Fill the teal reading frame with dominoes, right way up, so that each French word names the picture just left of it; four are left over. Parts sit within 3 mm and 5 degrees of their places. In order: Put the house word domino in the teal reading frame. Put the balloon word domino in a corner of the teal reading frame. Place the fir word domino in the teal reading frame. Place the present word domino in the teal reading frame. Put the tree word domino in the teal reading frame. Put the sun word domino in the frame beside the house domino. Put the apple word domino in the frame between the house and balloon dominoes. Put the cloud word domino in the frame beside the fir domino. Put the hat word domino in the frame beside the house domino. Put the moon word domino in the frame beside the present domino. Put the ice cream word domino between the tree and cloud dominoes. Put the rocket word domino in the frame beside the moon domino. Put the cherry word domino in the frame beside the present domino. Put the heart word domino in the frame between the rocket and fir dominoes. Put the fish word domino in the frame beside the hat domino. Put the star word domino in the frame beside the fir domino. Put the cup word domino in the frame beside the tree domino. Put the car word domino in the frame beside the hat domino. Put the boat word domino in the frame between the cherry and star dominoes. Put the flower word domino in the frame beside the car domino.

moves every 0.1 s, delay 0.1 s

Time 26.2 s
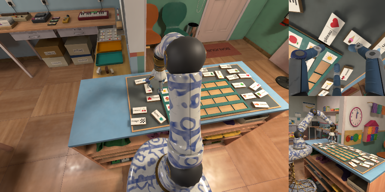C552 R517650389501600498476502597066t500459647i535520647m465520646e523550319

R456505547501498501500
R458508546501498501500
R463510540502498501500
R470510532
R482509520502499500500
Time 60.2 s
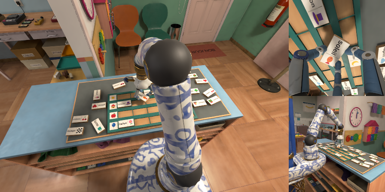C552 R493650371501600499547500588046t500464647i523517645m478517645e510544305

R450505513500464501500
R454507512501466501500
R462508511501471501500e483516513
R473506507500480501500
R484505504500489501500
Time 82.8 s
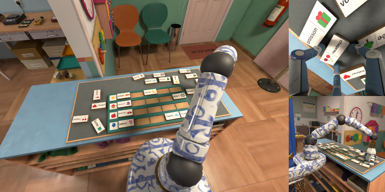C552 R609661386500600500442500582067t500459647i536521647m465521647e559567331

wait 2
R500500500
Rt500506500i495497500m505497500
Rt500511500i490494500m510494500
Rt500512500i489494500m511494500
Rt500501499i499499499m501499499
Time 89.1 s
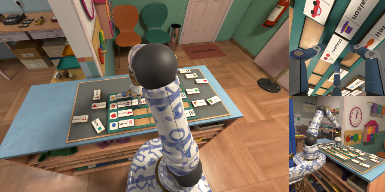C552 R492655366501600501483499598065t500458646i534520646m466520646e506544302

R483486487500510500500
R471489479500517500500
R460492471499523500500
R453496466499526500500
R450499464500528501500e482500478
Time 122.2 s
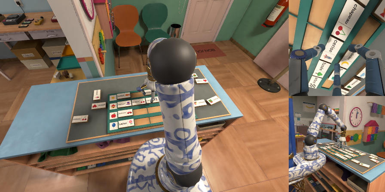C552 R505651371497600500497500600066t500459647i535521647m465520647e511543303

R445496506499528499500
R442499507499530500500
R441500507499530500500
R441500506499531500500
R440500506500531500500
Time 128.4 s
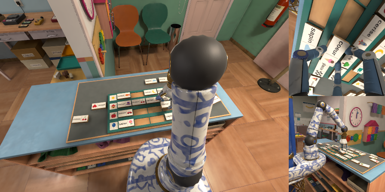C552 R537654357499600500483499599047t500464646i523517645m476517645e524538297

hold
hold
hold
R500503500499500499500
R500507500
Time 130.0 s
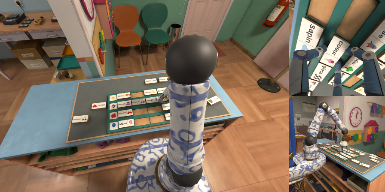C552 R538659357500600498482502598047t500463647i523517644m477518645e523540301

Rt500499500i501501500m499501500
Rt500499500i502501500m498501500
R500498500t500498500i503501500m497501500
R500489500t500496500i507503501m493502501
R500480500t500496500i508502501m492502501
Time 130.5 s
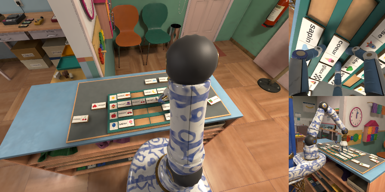C552 R539657357500600498482502598055t500460647i526519645m473519645e523539300

R500475499t500498500i508501501m493501501
R500476499t500501500i506500501m495501501
R500485500
hold
Rm499500500
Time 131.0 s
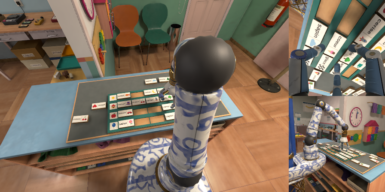C552 R538648357500600499482501598065t500459647i535520646m466521647e525537294

hold
hold
Rm499500500 B500496500
B500488500
B500479500
B500471500
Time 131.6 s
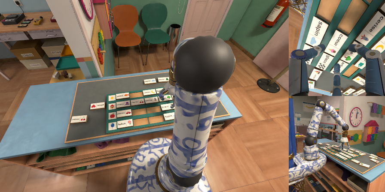C552 R539648357500600498482502598065t500459647i535520646m465521647e525537294

B500464500
B500458500
B499452500
B499448500
B500444500
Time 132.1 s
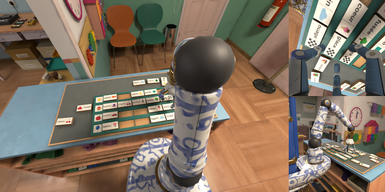C552 R538648357500600498482502598065t500459647i535520646m465521647e525537294

B500442500
B500441500
B500442500
B500444500
B499447500
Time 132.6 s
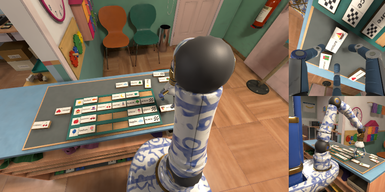C552 R538648357500600498482502598065t500459647i535520646m465521647e522537293

B499451500
B500457501
B500463500
B500470500
B500478500
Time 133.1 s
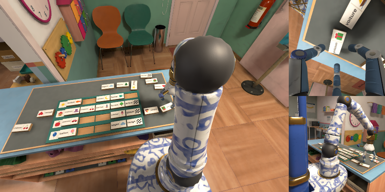C552 R538648357500600498482502598065t500459647i535520646m465521647e525537294

B500487500
hold
hold
hold
hold
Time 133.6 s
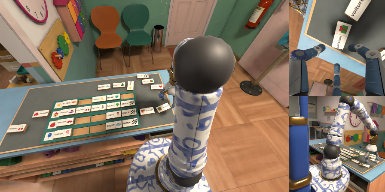C552 R538648357500600498482502598065t500459647i535520646m465521647e525537294

R500500500
R496502499500497500500
R491504499500493500500
R484508498501487500500
R479512496501483501500
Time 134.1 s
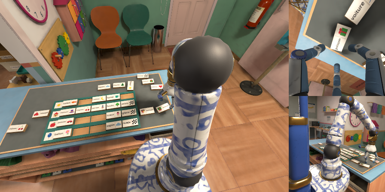C552 R535650356500600499472501596065t500459647i535520646m465521647e524537294

R482513497501486501500
R489513498501491500500
R495508499
R498503500
hold
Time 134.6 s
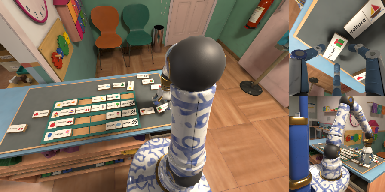C552 R529655355500600500458500591065t500459647i535520646m465521647e523537296

hold
R500504500500499500500
R500508501
R500510502
R500510501
R500509500
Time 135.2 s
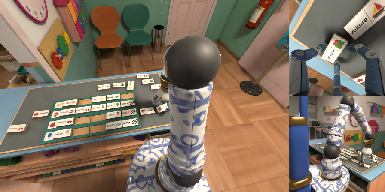C552 R529659356500600500457500590065t500459647i535520646m465521647e522539299

R500507500
hold
hold
hold
Rt500506500i496497500m505497500
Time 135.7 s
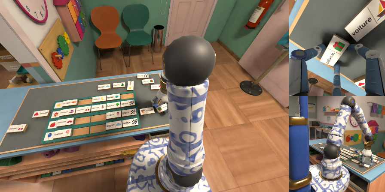C552 R529661356500600500457500590065t500459647i535520646m465521647e521539300

R500500500t500511500i491495500m509494500
Rt500512500i490494500m510494500
Rt500502499i499499499m501499499
Rt500506498i497496498m504495498
Rt500510496i492492496m509492496
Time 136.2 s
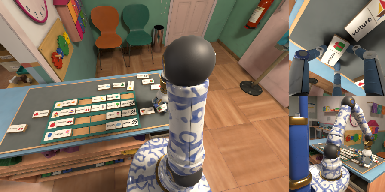C552 R529661356500600500457500590055t500464647i529518646m471519646e521539300

Rt500512496i490491496m511491496
Rt500514496i489490496m511490496
R500498500i492491497m508491497
R500494500i496491498m504491498
R500490500i498490498m502490498
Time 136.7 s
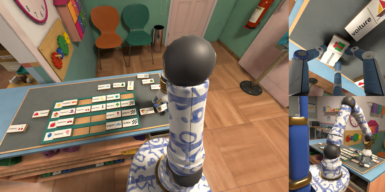C552 R529660356500600500457500590046t500464647i523517644m477517645e521539299

R499485500
R495482500500496500500
R488481500499491500500i499490499m501490499
R477484501499484500500
R464488503500476500500i500489499m500489499
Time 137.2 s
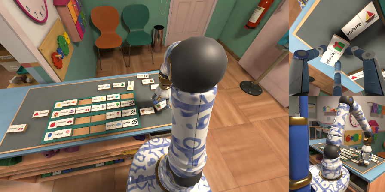C552 R522651356500600500442500581047t500463647i524516645m477516645e523537294

R455492502500470501500
R450496502500466501500
R449499503500465500500i500490498m499489498
R448500503500465500500
R448500502500465501500
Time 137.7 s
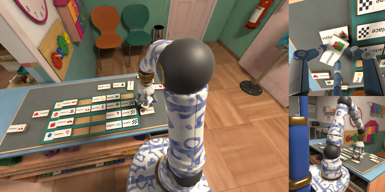C552 R498649358501600500407501538047t500463647i523515645m476515645e517538295

R449500502500465501500
R449500503500465501500
R448500503500465501500e480510510
R448500503500465501500
R448499502501465501500
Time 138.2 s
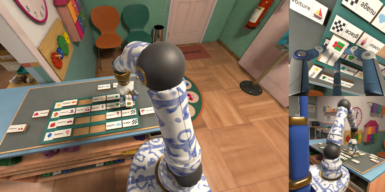C552 R470649359501600499404501474047t500463647i523515645m476515645e506544301

R449499502501465502500
R449500503500465501500
R449500503500465501500
R448500503500465501500
R449500502501465501500
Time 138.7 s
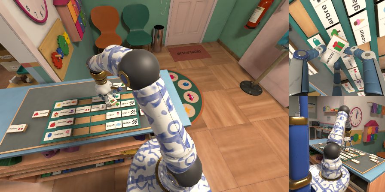C552 R443649361500600499440500420047t500463647i523515645m476515645e495553309

R449500502501465501500
R449502502500466501500
R449504503500466502500
R453507503501468502500
R461508502501473501500
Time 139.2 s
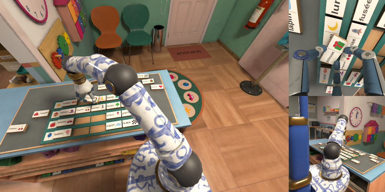C552 R416651362500600499498499400047t500463647i524515645m475514645e481571317

R472507501501481501500
R484505501500490501500
R493503501500495501500
hold
hold
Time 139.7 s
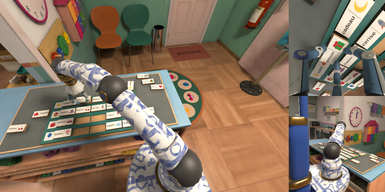C552 R407654363500600499518499402047t500463647i524515645m475514645e475581318

hold
hold
hold
R500502501497500499500
R501504502494499499500
R501507502494499499500
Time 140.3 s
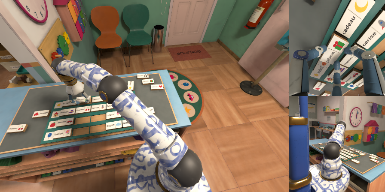C552 R408655363500600495518495402047t500463647i524515645m475514645e474585320

R501506501496500499500
R500506500
R500505500
R500503500
hold
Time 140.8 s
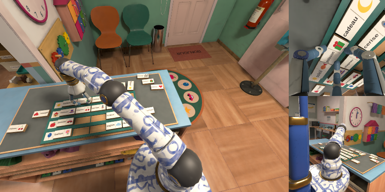C552 R408657363501600492518492402047t500463647i524515645m475514645e473589321

hold
R500499500t500512497i500493499m502495499
Rt500504499i500498500m500498500
Rt500499500i501500500m499500500
Rt500498500i501501500m498500500
Rt500498500i502501500m498501500
R500499500t500498500i503501500m497501500
R500497500t500495500i507504500m493504500
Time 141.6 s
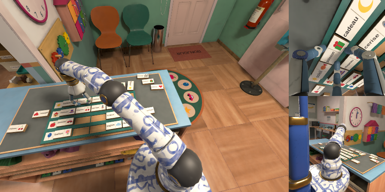C552 R408657363501600492518492402051t500461647i525516645m474516646e473589321

R500495500t500497500i508504501m492504501
R501492500t500499500i507503501
R502489501t500501500
R508487505m498501500
R516488511501501500500i502501500
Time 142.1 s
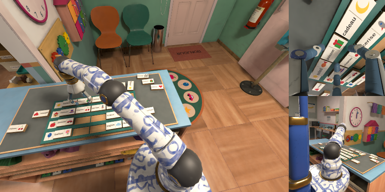C552 R408653364501600492518492402064t500458647i534520646m466520647e474587321

R527490519501502500500
R537493526502502500500
R543496531502502500500
R545498533502503500500e525482509
R546500534502503500500
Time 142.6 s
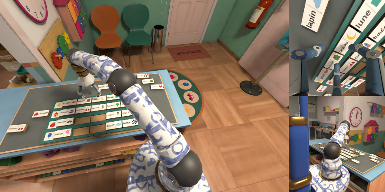C552 R426650376501600495515495401066t500459647i535521646m465520646e486576326

R546501534503502500500
R546504534503502500500
R544507532502503500500
R539509528502502500500
R531510522502502500500
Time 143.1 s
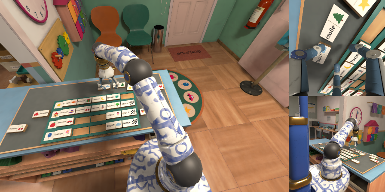C552 R450652394500600498510498401066t500459647i535521646m465520646e499573332

R519508514
R510505507
R503502503
R501501500
hold
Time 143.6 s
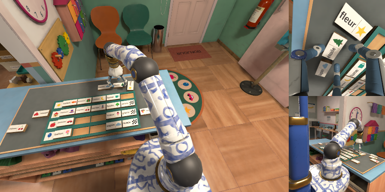C552 R457655399500600500509500400066t500459647i535521646m465520646e501574333

hold
R500504500
R500508500
R500510500500499500500
R500510501
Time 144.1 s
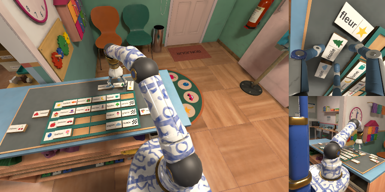C552 R457658399500600500509500400066t500459647i535521646m465520646e501574334

R500508501
R500506500
R501504499
hold
hold
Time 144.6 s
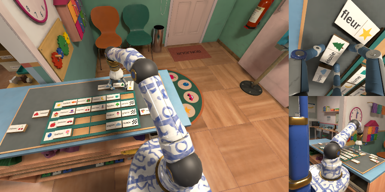C552 R457661399500600500510500400066t500459647i535521646m465520646e501575335

hold
Rt500506499i496497500m505497500
Rt500512499i491494500m510495500
Rt500512500i490494500m510494500
Rt500501500i493496500m500499500
Rt500504498i497497498m503496498
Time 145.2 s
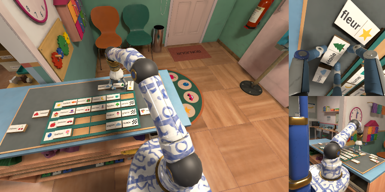C552 R457661399500600500510500400054t500464648i529518647m471519647e501575335

Rt500509497i494493497m508492496
Rt500513496i491492496m512491495
hold
Rt500515496i492491497m509491497
Rt500514496i494491497m506490497
R500498500i491492497m509492497
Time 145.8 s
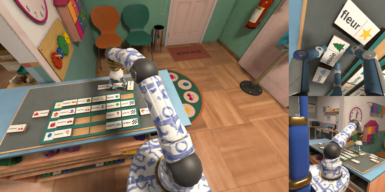C552 R457661399500600500510500400048t500464647i525517645m476517645e501575335

R500494500
R500489500
R500485499i496493497m505491497
R499482493
R496480485i499492498m502491498
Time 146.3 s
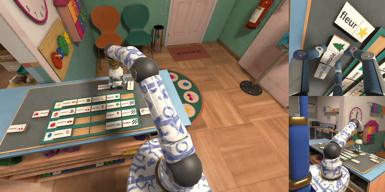C552 R457655398500600500510500400043t500464647i520517644m481517644e502572333

R493482471500499500500
R490487456500498500500i499491499m501490498
R488492445
R487496439499498500500
R485499437e498473466
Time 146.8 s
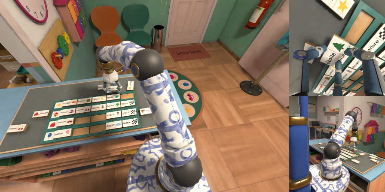C552 R451650375499600500512501401043t500464647i521516644m480517644e503556319

R485500436499498499500i499491498m501489498
R485500436
R486500437499498500500
R486502437i501491499m500489498
R486504437500498500500
